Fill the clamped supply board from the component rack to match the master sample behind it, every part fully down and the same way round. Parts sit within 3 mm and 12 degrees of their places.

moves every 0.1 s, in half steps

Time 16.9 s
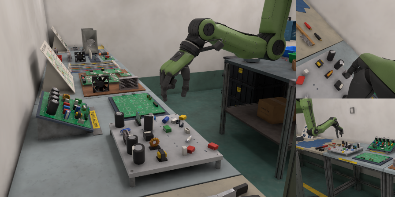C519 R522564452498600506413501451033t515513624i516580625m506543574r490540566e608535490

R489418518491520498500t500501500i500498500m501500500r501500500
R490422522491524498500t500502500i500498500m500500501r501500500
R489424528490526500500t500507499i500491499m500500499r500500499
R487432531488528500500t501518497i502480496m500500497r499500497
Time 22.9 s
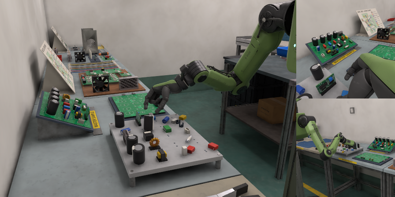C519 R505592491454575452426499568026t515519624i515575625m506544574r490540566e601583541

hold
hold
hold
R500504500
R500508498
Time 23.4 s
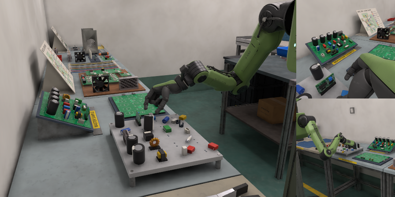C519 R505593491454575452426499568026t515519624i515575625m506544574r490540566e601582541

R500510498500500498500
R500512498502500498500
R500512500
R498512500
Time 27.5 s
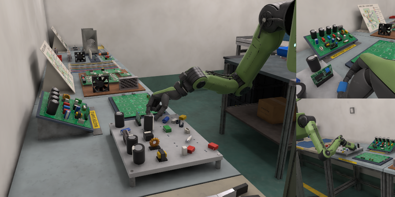C519 R505600492458577452425501566012t516528624i515565625m506544571r490540563e603584540

Rm500500497r500500497
Rm500500497
Rm500500497r500501497
R500490500500502500500
R502474500500502502500m500500497r500501497
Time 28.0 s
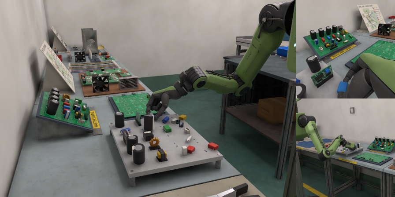C519 R505599492458577452426501567012t516528624i515565625m507544567r490541559e603584540

R501454504505502505500
R496442511513500506500m500500497r500501498
R493444518521496504500
R492456522527494503500
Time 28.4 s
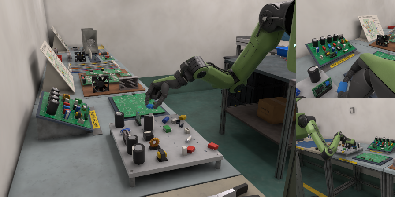C519 R504588495456580460425491565012t515528624i515565625m507544564r490542556e598581542

R493468526529492501500t501508499m500501498r500501499
R491476526531490501500
R489484526530490499500
R489490528530490499500
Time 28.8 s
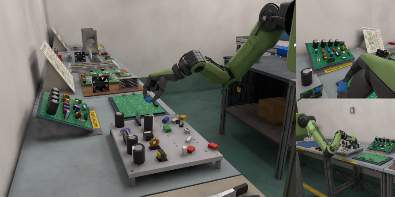C519 R502584501458587475420478556013t516528625i515565625m507545562r490543556e594577546

R489494528530490497500
R489498528530488497500
R489498526530488497500
R491500526530488495500
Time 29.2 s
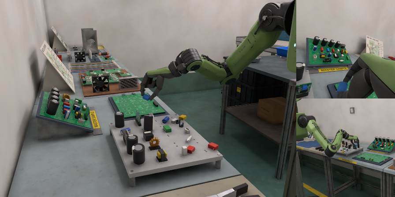C519 R500584507462592491415469544013t516528625i515565625m507545562r490543556e591574549

R491500528530490495500
R491500528530490495500
R491498528530490495500
R491500530529490493500
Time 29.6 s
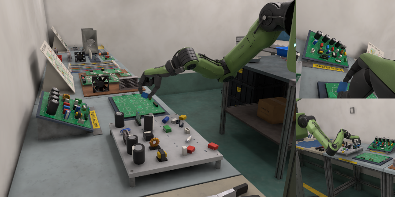C519 R499584514466594508411466530013t516528625i515565625m507545562r490543556e589571551

R489500530529488493500
R489500528529488493500
R489500528529488493500
R491500528527490491500
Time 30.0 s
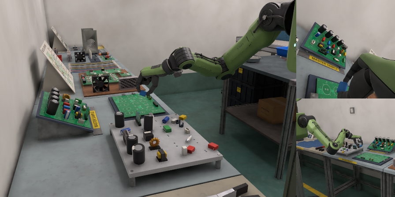C519 R496584521470592525407466515013t516528625i515565625m507545562r490543556e588569553

R493500528527490491500t502508498
R493498528529488491500
R491498528529488491500
R489500528529488491500
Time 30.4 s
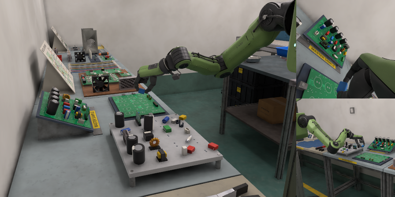C519 R495584527474587541404471501012t517528625i515565625m507545562r490543556e587567554

R489502528526488489500
R489500530528488489500
R490500532528488489500
R492500532526488489500
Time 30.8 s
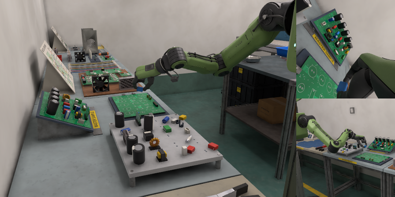C519 R493584534476580556403480487012t517528625i515565625m507545562r490543556e585565555

R491502530526490489500
R489504530526488487500
R489504528524488487500
R493504526523490490500
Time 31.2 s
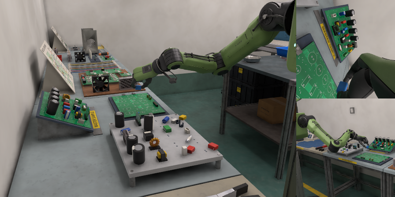C519 R491585541478570568403492477012t517528625i515565625m507545562r490543556e585564556

R496502521517492493500t499508498
R497506517511494494500
R498506509507498495500
R498504502
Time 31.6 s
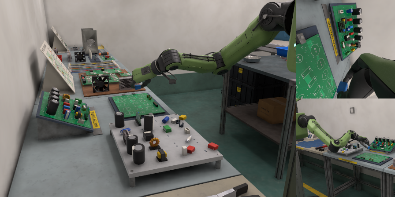C519 R490585544479566572404498473012t516528625i515565625m507545562r490543556e585563556

R500500500500500500500
R500500500
hold
R500504500
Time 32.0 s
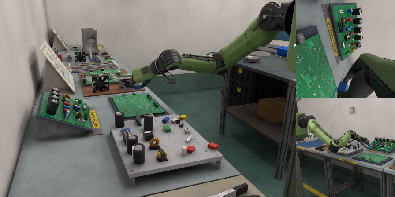C519 R490585544478566572404498473012t516528625i515565625m507545562r490543556e585564556

R500516500e500516500
R500534500e500534500
R500548498e502546500
R500554498e502550500
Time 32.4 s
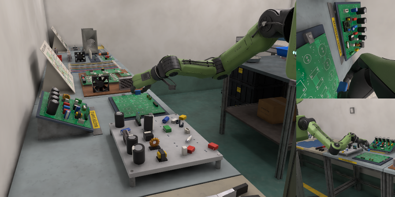C519 R490593544478566572404498473012t516528625i515565625m507545562r490543556e585569556

R500554498e502548500
R500546498e500546500
R500532498e496540501
hold
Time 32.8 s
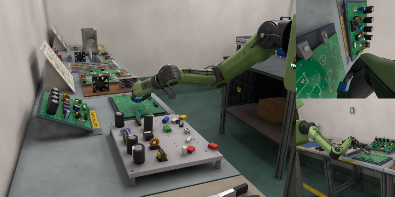C519 R490602544478566572404498473012t516528625i515565625m507545562r490543556e585579556

hold
hold
hold
hold
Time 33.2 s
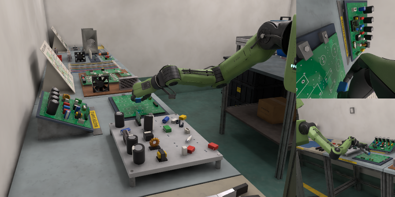C519 R490602544478566572404498473012t516528625i515565625m507545562r490543556e585580556

R500504502500498500500
R498506502
R498508500500496500500
R496510501500496500500
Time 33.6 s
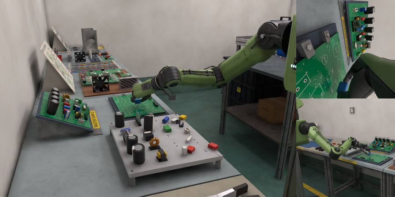C519 R489603544477566572404498471012t516528625i515565625m507545562r490543556e585580556

R498510500500496500500
R498508500500496502500
hold
R500504500
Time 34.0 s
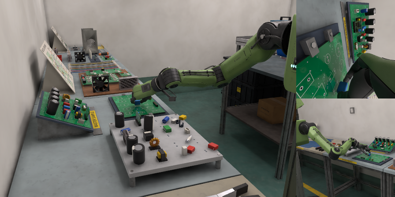C519 R489604544475566571405497469012t516528625i515565625m507545562r490543556e586579557

hold
hold
Rt502508498
hold
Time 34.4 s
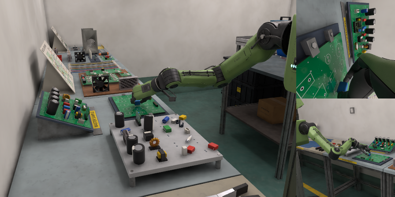C519 R489605544475566571405497469012t516528624i515565625m507545562r490543556e586580557

hold
R500502500500500500500
hold
R500504500
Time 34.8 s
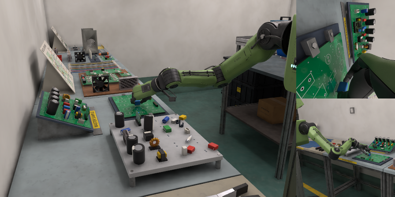C519 R489605544475566571405497469012t516528624i515565625m507545562r490543556e586580557

R500506500t501509498i501491498
R500506500t502511497i501489497
R500500500t503513497i502487496
Rt503514496i502486495
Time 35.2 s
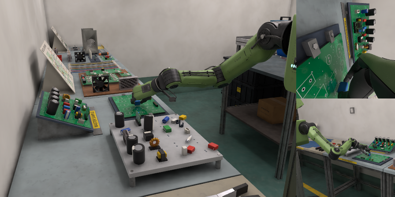C519 R489605544475566571405498469012t516528624i515565625m507545562r490543556e586580557

Ri502486496
hold
hold
hold
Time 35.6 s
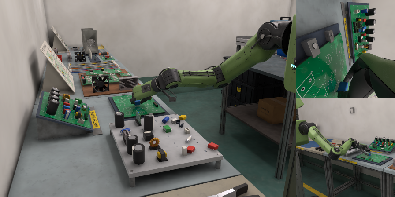C519 R489605544475566571405498469012t516529624i515565625m507545562r490543556e586580557

Rt502508498i501491497
R500498500t502507499i501492498
R502498500500498502500
R504498499
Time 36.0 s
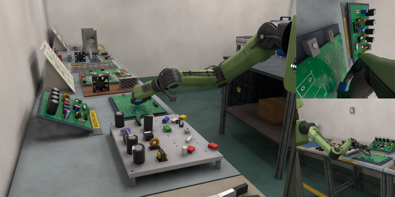C519 R489605544474565571405497468012t517528625i515565625m507545562r490543556e586579557

hold
R502500500
R500502500
R500502500
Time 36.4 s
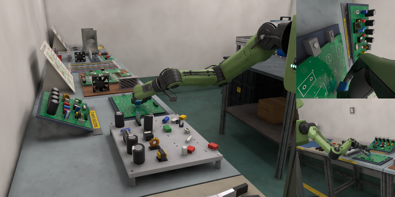C519 R489605544474566571405497468012t517528625i515565625m507545562r490543556e587579558

R500504500
R500504498
R500504498500500500500t499508498
R500504500
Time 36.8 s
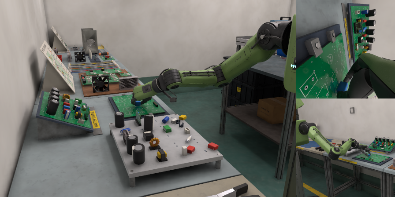C519 R489605544474566571405497468012t517528625i515565625m507545562r490543556e587579558

R500506500498500500500
hold
hold
hold
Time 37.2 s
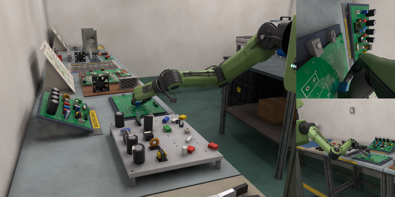C519 R489606544474566570405497468012t515528624i515566625m507545562r490543556e587579558

hold
R500502500t502510497i502489497
R500504502t502512497i502487496
Rt503513496i503485495
R500506502t503515496i503484495
Rt503517495i503482494
R500506502t503518495i503481494
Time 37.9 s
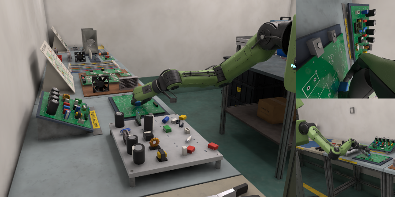C519 R489606544474566570405496468012t515529624i515566625m507545562r490543556e587579558

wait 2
Rt503513497i502487496
R500504502t501504499i501496499
R500502502t500499500i500501500
R498502502t500497500i500502500
R498498500502500500500t500496500i500503500
R500492500t500495500i500504500m500500501
R502482498502500502500t500495500i500505500m500499505r500498505
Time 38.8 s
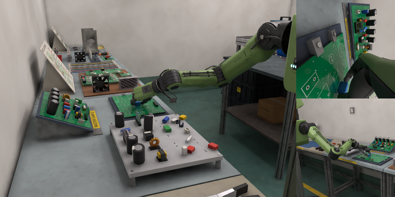C519 R489606544474566571405497468018t515524624i515569625m507545562r490543556e587579558

R502478500504500501500t500496500m500498507r501497506
R502482500m500498508r500498508
Rm500500506
Rm500501505r500500504
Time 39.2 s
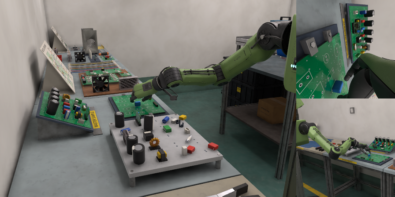C519 R490603544473564572405497468022t515521624i515573625m507543571r490540564e586578558

hold
hold
R500494500e500494502
R500484500e500482502
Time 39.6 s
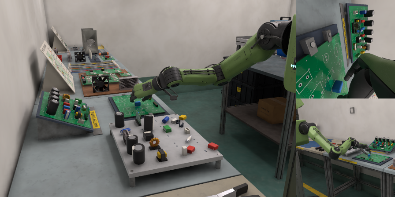C519 R490602544473564572405497468023t515521624i515573625m507544574r490540566e586578558

R500470500e500470502
R500460500e500460502
R500450500e500454502
R500442500e498450502
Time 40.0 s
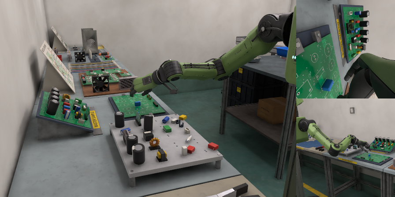C519 R490594544473564572405497468023t515521624i515573625m507544574r490540566e586570558

R500440500e498448502
R500448500e498452502
R500452500e500452502
R500452500e500452502
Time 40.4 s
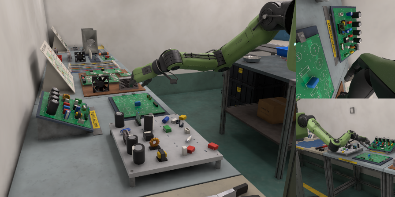C519 R490583544473564572405497468023t515521624i515573625m507544574r490540566e586560559

R500452500e500452502
R500450500e500452502
R500452500e500452502
R500452500e500452502
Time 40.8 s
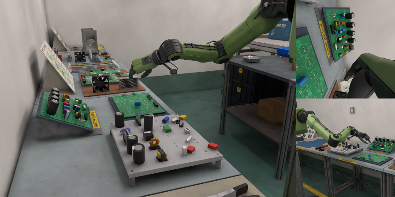C519 R490573544473564572405497468023t515521624i515573625m507544574r490540566e586550559

R500452502e500452502
R500452502e500452502
R500452500e500452502
R502452500e500452502
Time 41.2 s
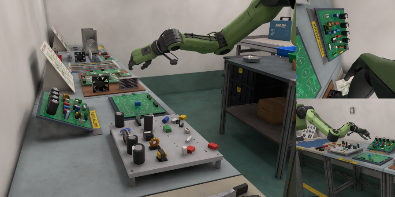C519 R490563544473564572405497468023t515521624i515573625m507544574r490540566e586540559

R502454500e502452502
R500464500e504456499
R500478500
R500490500
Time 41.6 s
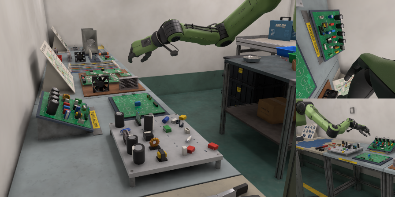C519 R490556544473564572405497468023t515521624i515573625m507544574r490540566e586531558

hold
hold
hold
hold
B500500497
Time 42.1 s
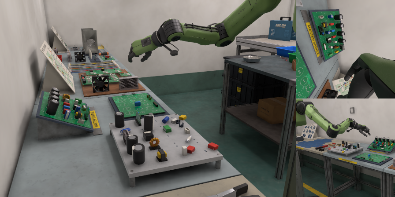C519 R490556544473564572405497468023t515521624i515573625m507544574r490540566e586531558

B500500486
B500500469
R503500504 B500500452
B500500439
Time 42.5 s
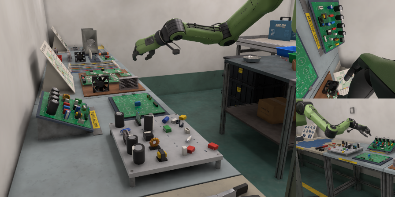C519 R496556556479564574403497475023t515521624i515573625m507544574r490540566e594531563

R503500503 B500500432
B500500430
R500498500500500500500 B500500432
B500500439
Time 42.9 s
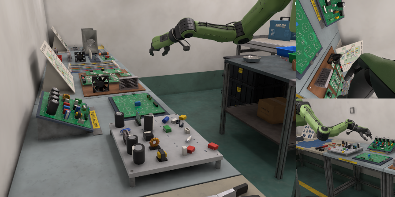C519 R518556585494564577400497495023t515521624i515573625m507544574r490540566e615531573

B500500450
B500500466
R498500497 B500500484
R497500495
